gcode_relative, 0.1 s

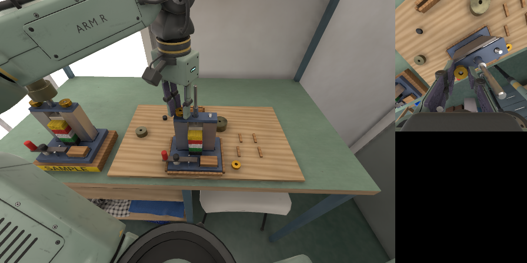R 567 -81 181, 1 0 -100, -76 -65 -1, 27. Base. Head -17 47. Camera 232 -24 453, 65 -20 -73, -30 -95 0

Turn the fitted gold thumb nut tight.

G91 G1 X0.4 Y0.3 Z-0.2 A0.1 B0.0 C-10.4 S23.0
